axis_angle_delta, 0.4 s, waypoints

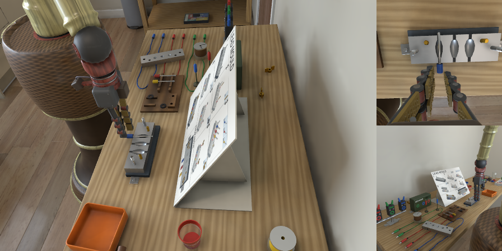R 413 -377 64, -1 0 -100, 12 -99 0, 18. Camera 788 -915 672, -22 67 -71, 97 21 -10

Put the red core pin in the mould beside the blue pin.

position: -0.3 8.6 3.0; gripper: 2.2
